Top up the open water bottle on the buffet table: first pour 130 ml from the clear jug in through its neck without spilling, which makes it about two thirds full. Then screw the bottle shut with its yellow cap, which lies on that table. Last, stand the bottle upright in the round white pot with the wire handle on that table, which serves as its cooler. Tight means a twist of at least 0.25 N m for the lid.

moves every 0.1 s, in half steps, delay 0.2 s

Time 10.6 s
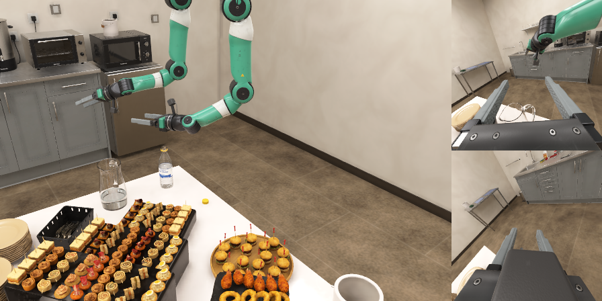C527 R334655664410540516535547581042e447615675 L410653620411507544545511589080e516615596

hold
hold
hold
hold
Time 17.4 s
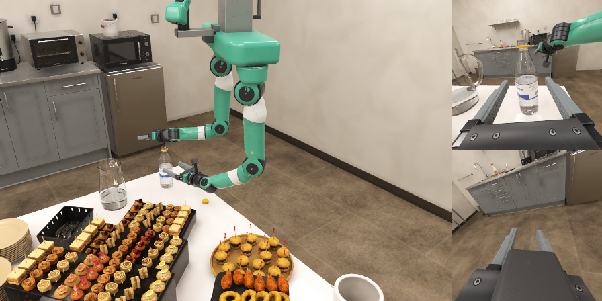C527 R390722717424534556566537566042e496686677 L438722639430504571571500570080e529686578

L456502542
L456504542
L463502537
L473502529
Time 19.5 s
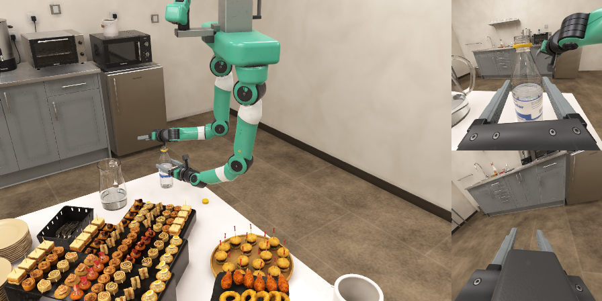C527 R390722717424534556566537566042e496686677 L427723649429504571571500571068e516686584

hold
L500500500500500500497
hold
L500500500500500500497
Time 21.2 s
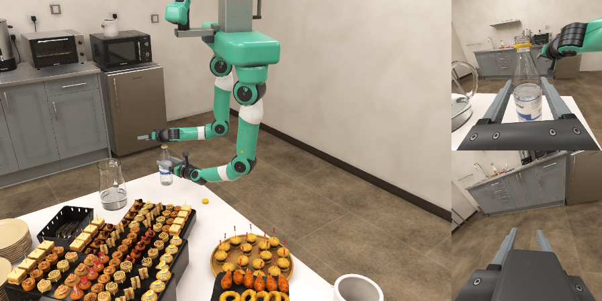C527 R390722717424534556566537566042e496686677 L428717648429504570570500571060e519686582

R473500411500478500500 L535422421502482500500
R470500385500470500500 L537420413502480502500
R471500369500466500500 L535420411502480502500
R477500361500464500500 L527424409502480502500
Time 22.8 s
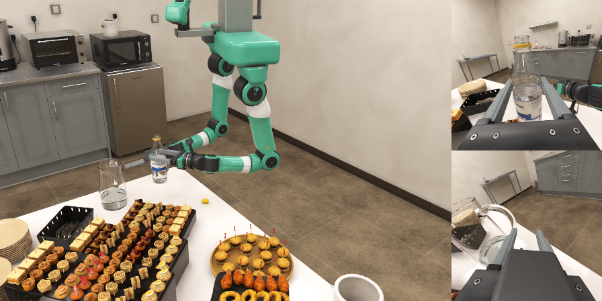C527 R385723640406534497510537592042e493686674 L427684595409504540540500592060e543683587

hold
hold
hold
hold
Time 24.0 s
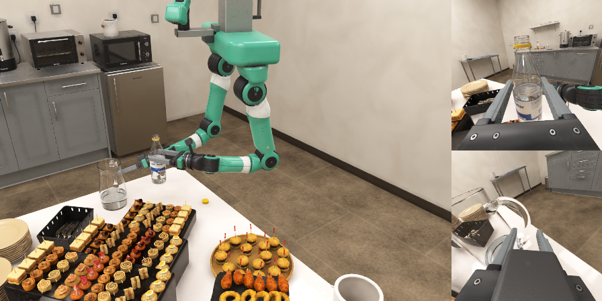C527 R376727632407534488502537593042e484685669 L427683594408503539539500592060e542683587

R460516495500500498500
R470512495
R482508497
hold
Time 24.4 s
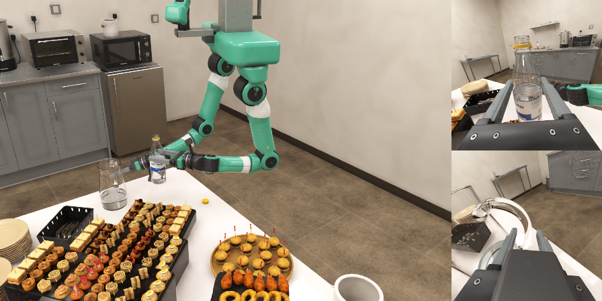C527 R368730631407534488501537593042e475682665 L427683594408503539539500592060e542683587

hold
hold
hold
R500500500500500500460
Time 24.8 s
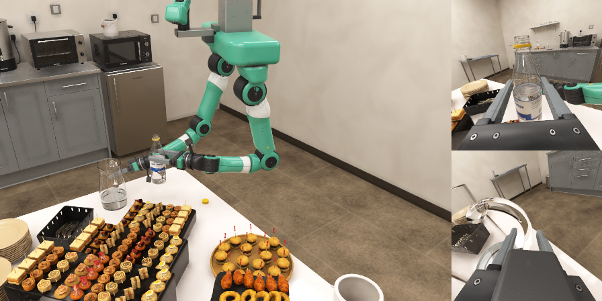C527 R367730630407534488502537593042e472681663 L427683594408503539539500592060e542683587

R500500500500500500460
R500500500500500500460
hold
R500500500500500500472
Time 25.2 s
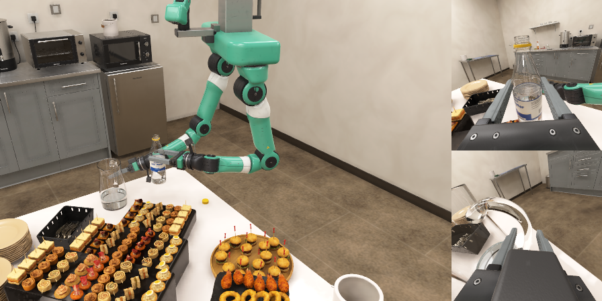C527 R367730630407534488502537593042e472681663 L427683594408503539539500592060e542683587

hold
hold
hold
hold
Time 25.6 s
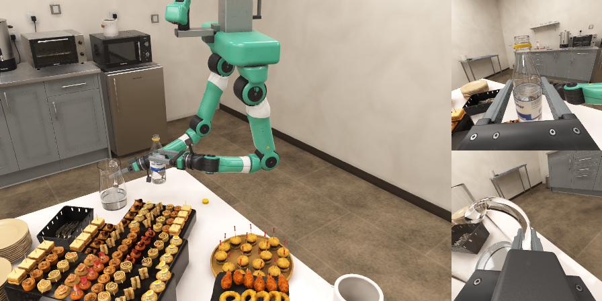C527 R367731631407535488502537593015e472681663 L427683594408503539539500592060e542683587

hold
hold
hold
R498498498
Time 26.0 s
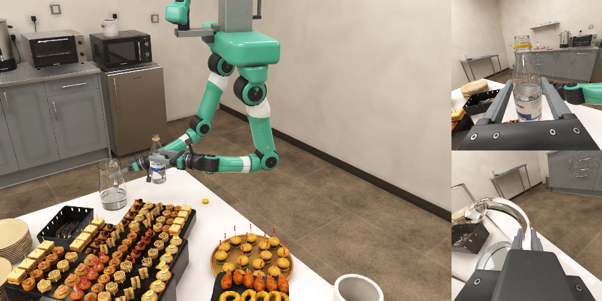C527 R367731631407535488502537593015e472681663 L427683594408503539539500592060e542683587

hold
hold
R498494498496500500500 L496498498
R498490498492500500500 L492498498
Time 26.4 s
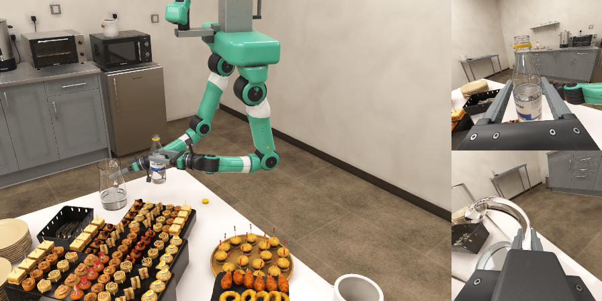C527 R367731631407535488502537593015e472681663 L427683594408503539539500592060e542683587

R498482496486500499500 L486498495500498500500
R496472496480500501500 L482500495
R494460496476498501500 L474500493
R492450496478498501500 L468500491500498500500
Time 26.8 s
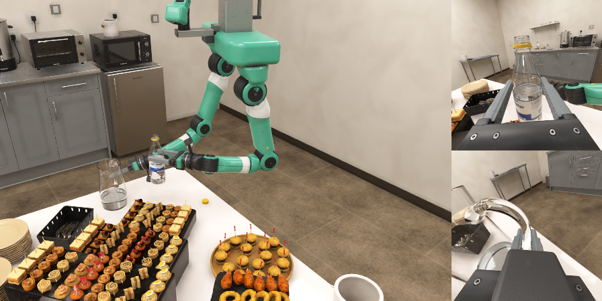C527 R367730630407535487502539592015e472681664 L426683594408503539539500592060e541684587

R488434492488494500500 L460498489500496500500
R483422485500490502500 L456498486500494500500
R473410477512486502500 L453498484500494500500
R465404471520482505500 L451498484
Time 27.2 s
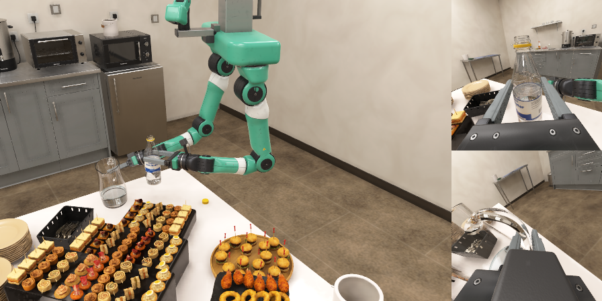C527 R366722630407534484501545589021e475682666 L421683592407504538538500593060e537685585

R457400462524480507500 L449498482500496500500
R451398458524478509500 L449498484500494500500
R446400456522476511500 L451498484
R442400456520476511500 L451500484500494500500
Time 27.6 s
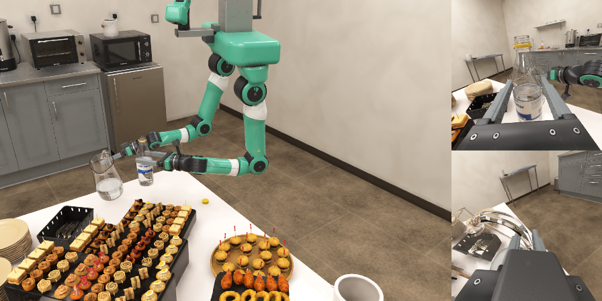C527 R360708626408535480491531595022e472681665 L413683590407504535535500594060e531686583

R440400456522476511500 L451498484
R442402456524478511500 L449500484500494500500
R442402454524478511500 L449498484
R442402454524478511500 L449500482500494500500
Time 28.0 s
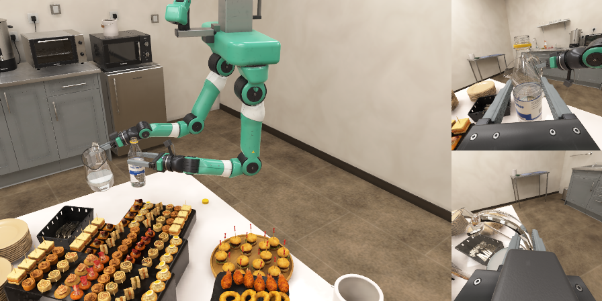C527 R351693618409533473477516596022e464677661 L405683587406504533533500595060e524686581

R442402456526476511500 L451498484
R442400456526476511500 L451500484498494500500
R441402458526478511500 L451498484
R443402458526478511500 L449500484500494500500
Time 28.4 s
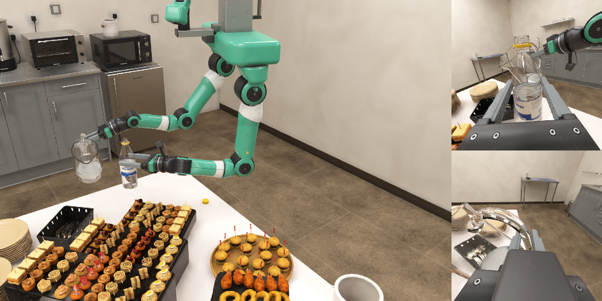C527 R343680612411532467466500594020e453669657 L398684585405504530530500595060e516686579

R447408460524478513500 L449500484500494500500
R455414466524478513500 L449500484
R465426475521480515500 L451500484500496500500
R475436479519480517500 L451500482500494500500
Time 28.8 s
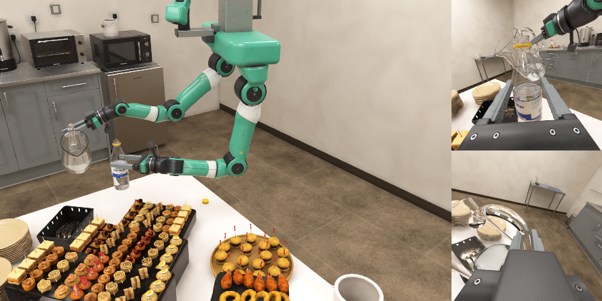C527 R333664604414531461453480586018e442657653 L389684582404504527527500596060e509685578

R481444483517482519500 L449500482
R484448487517482519500 L449500484500494500500
R486450489517482519500 L449500484
R486452489517482519500 L451500484500494500500
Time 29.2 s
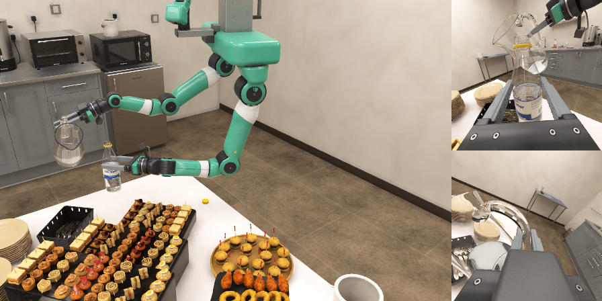C527 R330655601415529456448466578015e437649652 L383684580403504525525500597060e502684576

R488452490519480519500 L451500484
R486452487519482519500 L451500484500494500500
R486452487519482519500 L454500486
R486452487517482517500 L458500486500496500500
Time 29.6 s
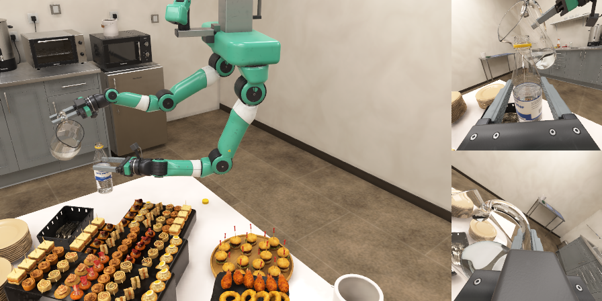C527 R328648599417525450445451568015e434645652 L375684577403504522522500598060e495681575

R488456490517482517500 L466500489498496500500
R490458492515484515500 L472498491
R490466494514486513500 L478498493
R492474494508490508500 L484498495
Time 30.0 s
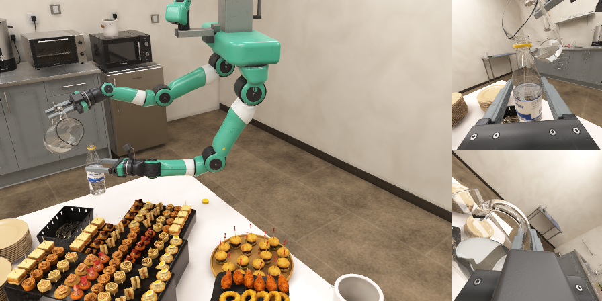C527 R326641597421522443444437554015e431639653 L367684575402504520520501598060e488678574

R494484496506494504500
hold
hold
hold
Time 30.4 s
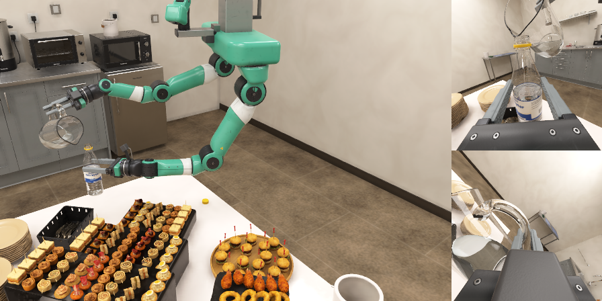C527 R325637596423521440445431547015e429635654 L365684574402504519519501598060e486677573

hold
hold
R498492500 L496498500
R496492500 L494498500
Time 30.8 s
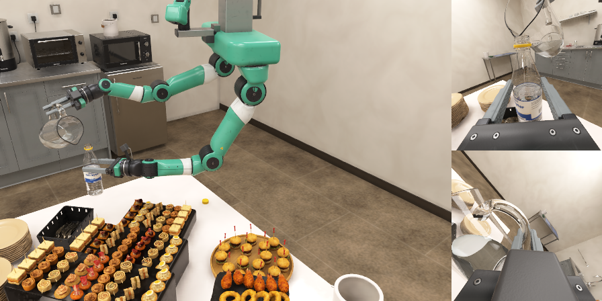C527 R325637596423521440445431547015e429634653 L365684574402504519519501598060e485677573

hold
hold
hold
hold
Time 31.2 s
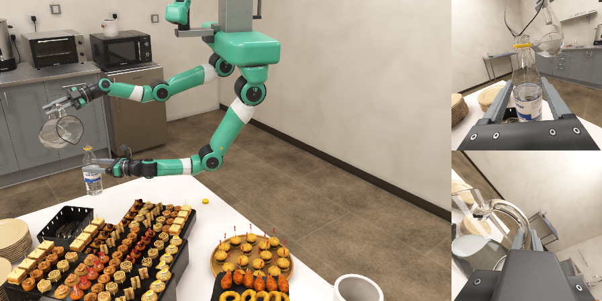C527 R325637596423521440445431547015e429634653 L365684574402504519519501598060e485676573

R502494500500498500500
R506492500500498502500
R512488500502496502500
R516484501502494504500
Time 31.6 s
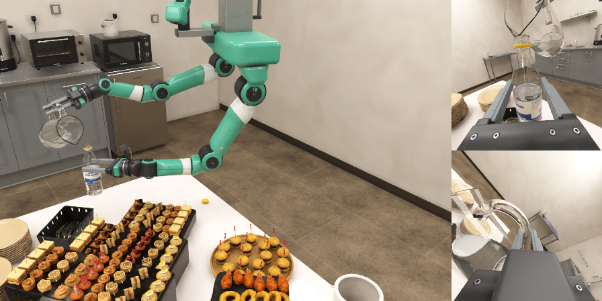C527 R325637596423521440445431546015e429634653 L365684574402504519519501598060e485676573

R520484501504490504500
R522484501502490506500
R522484497504492506500
R520486493502494506500
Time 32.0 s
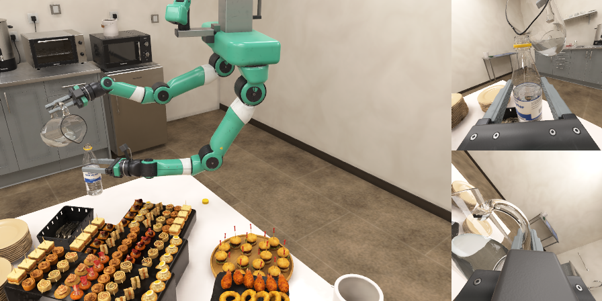C527 R328636596425521437444429543015e430637654 L365684574402504519519501598060e485676573

R518486489504498506500
R514490489
R510490490502500504500
R506492492
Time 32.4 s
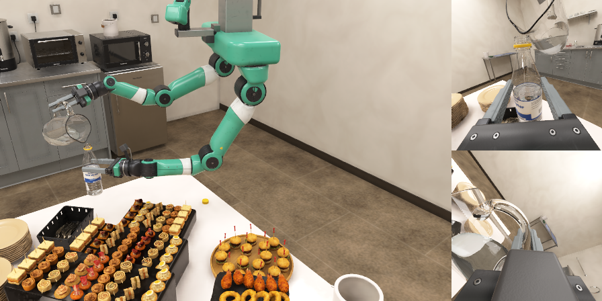C527 R331634595426520436445426540015e431641655 L365684574402504519519501598060e485676573

hold
hold
hold
hold
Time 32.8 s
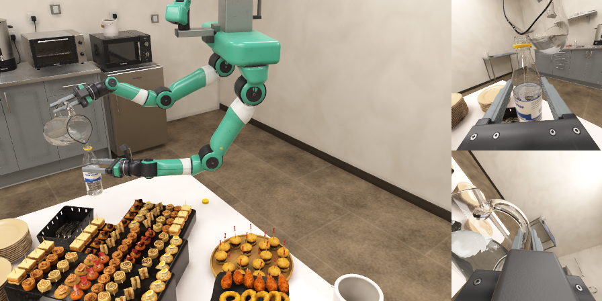C527 R333634594426520436446425539015e432642654 L365684574402504519519501598060e485676573

hold
hold
hold
hold
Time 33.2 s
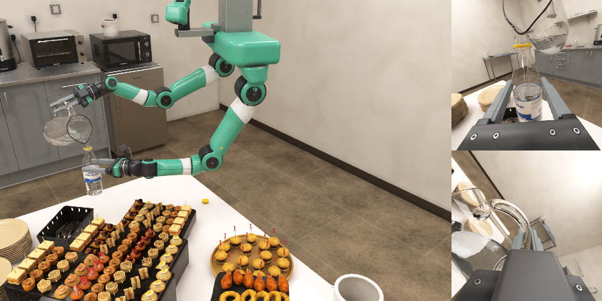C527 R333634594426520436446425539014e432642654 L365684574402504519519501598060e485676573

hold
hold
hold
hold
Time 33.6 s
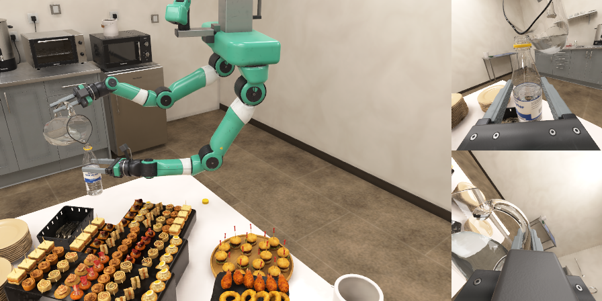C527 R333634594426520436446425539014e432642654 L365684574402504519519501598060e485676573

hold
hold
hold
hold
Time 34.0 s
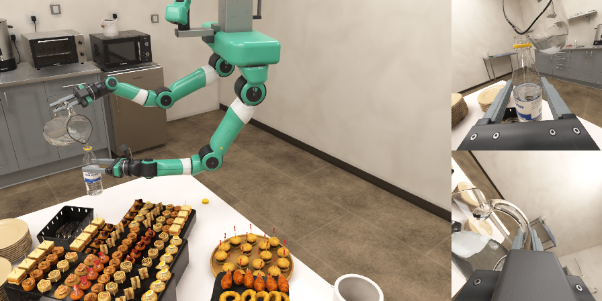C527 R333634594426520436446425539014e432642654 L365684574402504519519501598060e485676573

hold
hold
hold
hold
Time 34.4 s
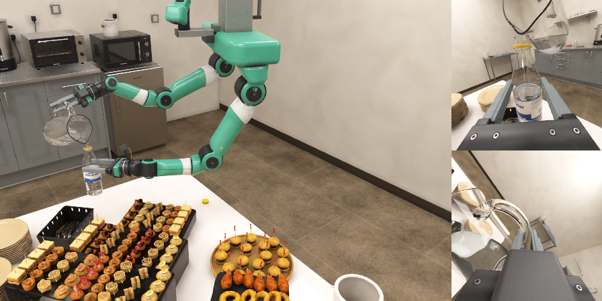C527 R333634594426520436446425539014e432642654 L365684574402504519519501598060e485676573

hold
hold
hold
hold
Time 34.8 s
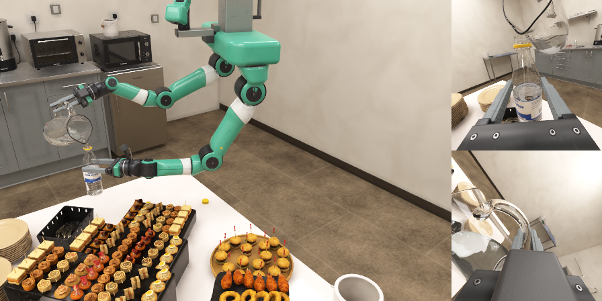C527 R333634594426520436446425539014e432642654 L365684574402504519519501598060e485676573

hold
hold
hold
hold
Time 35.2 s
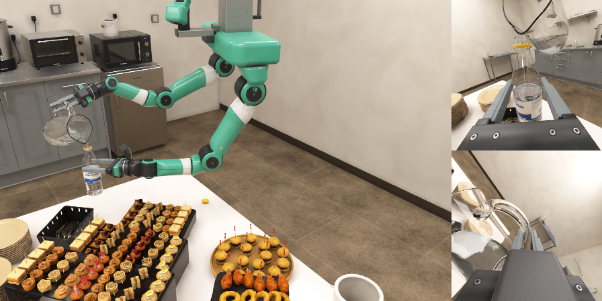C527 R333634594426520436446425539014e432642654 L365684574402504519519501598060e485676573

hold
hold
hold
hold
